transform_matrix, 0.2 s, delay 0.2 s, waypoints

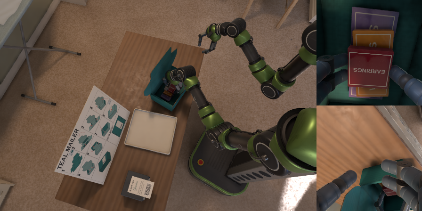R 497 -297 174, 26 27 -93, -91 39 -14, 32, tips 0 -25 145, 12 24 147, -12 24 146. L 550 -44 48, 0 0 -100, 100 -4 0, 50, tips 0 33 145, 12 -33 147, -12 -33 147. Base. Camera 306 486 1197, 20 -31 -93, -86 -52 -1
right matrix: -0.323 -0.910 0.260 0.497 -0.882 0.389 0.265 -0.297 -0.343 -0.143 -0.929 0.174; gripper: 0.032; thumb: 0.000 -0.025 0.145; index: 0.012 0.024 0.147; middle: -0.012 0.024 0.146
left matrix: 0.037 0.999 0.000 0.550 0.999 -0.037 -0.001 -0.044 -0.001 0.000 -1.000 0.048; gripper: 0.050; thumb: 0.000 0.033 0.145; index: 0.012 -0.033 0.147; middle: -0.012 -0.033 0.147
base: 0.000 0.000 0.000

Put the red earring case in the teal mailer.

right matrix: -0.309 -0.950 0.050 0.596 -0.911 0.310 0.271 -0.223 -0.273 0.038 -0.961 0.215; gripper: 0.031; thumb: 0.000 -0.024 0.145; index: 0.012 0.023 0.146; middle: -0.012 0.023 0.146
left matrix: 0.037 0.999 -0.001 0.551 0.999 -0.037 -0.001 -0.044 -0.001 -0.001 -1.000 0.062; gripper: 0.056; thumb: 0.000 0.038 0.145; index: 0.012 -0.037 0.147; middle: -0.012 -0.037 0.147
base: 0.000 0.001 0.000
